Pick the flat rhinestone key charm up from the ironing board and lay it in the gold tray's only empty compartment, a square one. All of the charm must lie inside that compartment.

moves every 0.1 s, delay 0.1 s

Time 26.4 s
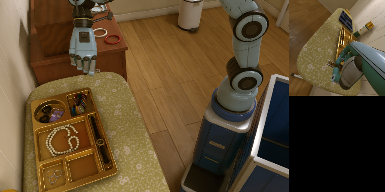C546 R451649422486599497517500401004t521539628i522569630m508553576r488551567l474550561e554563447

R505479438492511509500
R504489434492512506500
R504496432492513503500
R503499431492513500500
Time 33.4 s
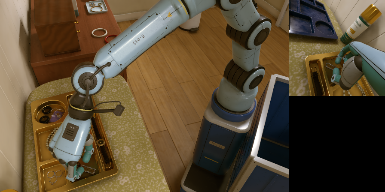C546 R458659333500600500459500409007t520537628i524571630m508554575r488551567l474549561e555566414

R529446521495500507500t500492500i497509500m500499508r500499505l501499506
R536446527494500508500i498506500m500500506
R542452531493500509500t500499500i499503500r500500502l500500504
R544458533492500510500r500500502
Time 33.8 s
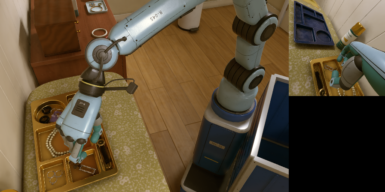C546 R465643338493600495460493409021t520528628i520582630m508552586r488549574l474547568e568558423

R542467531493500510500r500500502
R537475528494500509500r500500502l501500501
R529482522495500507500r500500502l501500501
R523488517496500505500
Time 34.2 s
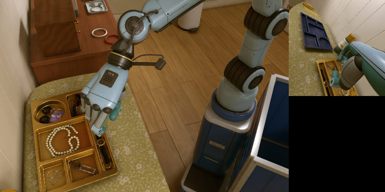C546 R478631347482597487461480410021t520529628i520583630m508552588r488549576l474547570e588552435

R514493511r500499501
Rr500499501
hold
hold
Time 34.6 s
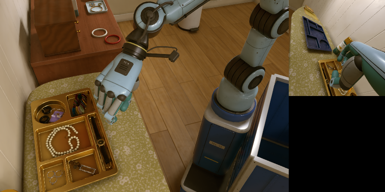C546 R484628352477596483462475411021t520529628i520583630m508552588r488548578l475547571e597551440

hold
Rt505502501i499504502m500500502
Rt530518503i499525509m499499518r500499506l500500502
Rt552540494i501557505m497534554r498511541l499500519
Rt552560478i509568491m497597552r493561564l491525547
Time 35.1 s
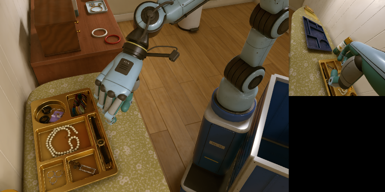C546 R484628352478596483462476411020t530533630i519591634m507551594r489547580l475547571e597551440

Rt525568463i512557477m499620515r492613536l478576543
Rt493558463i510527484m501588482r494604499l476592512
Rt487533477i505510492l483568484
Rt493512490i500498503m500507494r500514490
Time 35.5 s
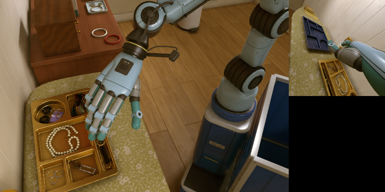C546 R484628352478596483462476411040t580609597i530666620m505668635r480650634l454616622e597551440

Rt499491507i492473521m499474516r500492505l499505495
Rt493473516i488435533m499417517r502445520l503476514
Rt479457516i492405524m501386477r506398494l515427512
Rt464449502i498417506m503412445r508402449l522412479
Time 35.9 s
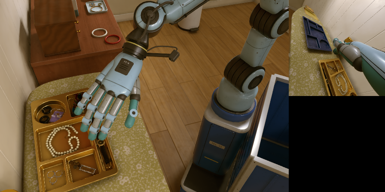C546 R484628352478596483462476411010t568611598i523638642m504639647r481645636l450636611e597551440

Rt466458495i501453495m502463448r505445442l517436453
Rt478475492i501487497r502487465l512478457
Rt490489496i500498499m501499492
Rt491497495r500500493l501500493
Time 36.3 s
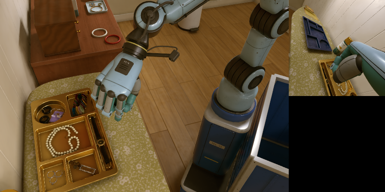C546 R484628352478596483462476411000t535557602i521556648m507552592r488547585l473546578e597551440

R497501497t497499497m500500498
R490504493i500501501
R480508486499501500500t499501498
R471513480499502500500t499501498i500502501
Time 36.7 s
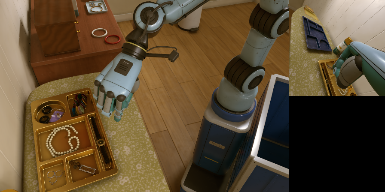C546 R483628351478596483462476411000t526552598i521555648m507552588r488547579l474546571e596551439

R463517475499503501500
R457520472498503501500t499500499
R454525470498503501500i500499500
R453529470
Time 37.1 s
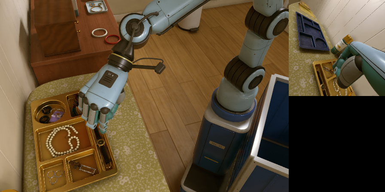C546 R472633344477596483460475412000t525553596i521558648m507552588r488547578l474546571e585553433

R456533471498502501500
R460536474498502501500
R468537479
R476536485499502501500
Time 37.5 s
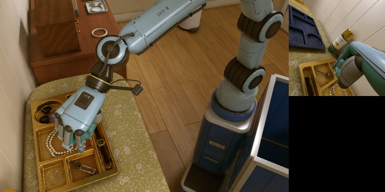C546 R458642335476596482458473413000t525552596i521556648m507552588r488547578l474546571e570559424

R484531490
R491525494
R494518498
R497514501e496509499
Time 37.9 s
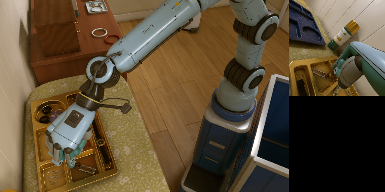C546 R451653331476595482457473414000t525552596i521556648m507552588r488547578l474546571e562564419

R498511504
R498507505
R498504507
R497504508
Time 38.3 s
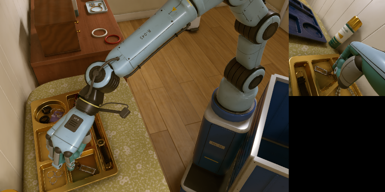C546 R450657331475595482457472414000t525552596i521556648m507552588r488547578l474546571e560566419

R497504508
R498504508
R498504507
R499503506
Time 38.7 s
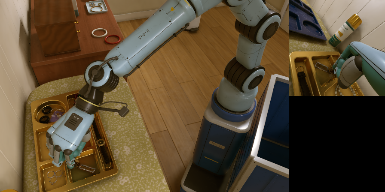C546 R450658334475595482457472414000t525552596i521556648m507552588r488547578l474546571e560567420

R499503505
hold
Ri499501500
hold
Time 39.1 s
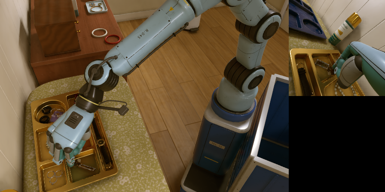C546 R449659335475595482457472414000t525552596i521556648m507552588r488547578l474546571e560567420

hold
Ri499503501
hold
R500499500
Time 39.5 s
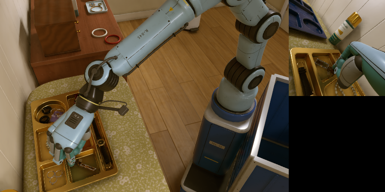C546 R449659336475595482457472414000t525552596i521555648m507552588r488547578l474546571e560567420

R500497500i500501500
R500494500
R502493500
R504493500i500502501
